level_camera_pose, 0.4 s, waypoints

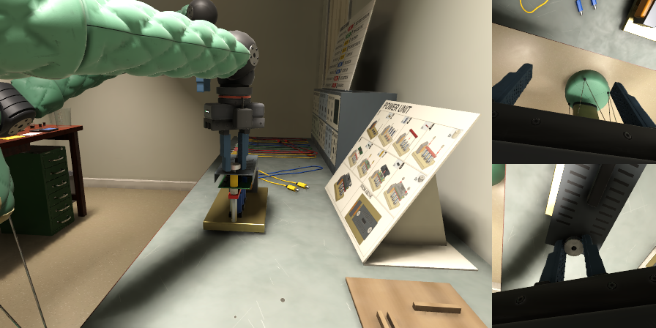R -22 159 640, 0 100 0, 89 0 46, 24. L -129 16 1026, 0 100 1, -4 1 -100, 110. Camera 1107, 0 24 97, 100 -1 0
R494540410500600500589500546024 L468504507500600501496501400110

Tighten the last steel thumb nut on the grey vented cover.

R494540410500600500591500458021
